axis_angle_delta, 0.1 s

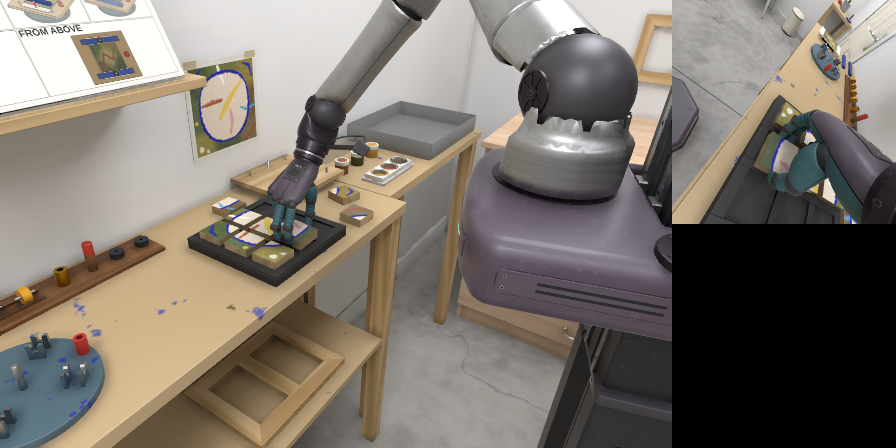R 466 -184 909, 3 -9 -100, 29 96 -8, 51, tips 14 14 124, 23 79 125, 6 80 125, -10 43 56, -22 42 51. Base. Camera 153 585 1385, 25 -84 -49, -95 -30 2

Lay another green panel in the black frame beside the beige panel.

position: -0.2 0.1 -0.2; rotation: 0.14 0.99 0.00 1.1; gripper: 3.6; thumb: 0.2 1.8 -0.2; index: -0.1 -1.0 -0.1; middle: 0.0 -0.9 -0.2; ring: -0.1 0.0 0.1; little: 0.1 -0.1 0.1
base: 0.0 0.0 0.0
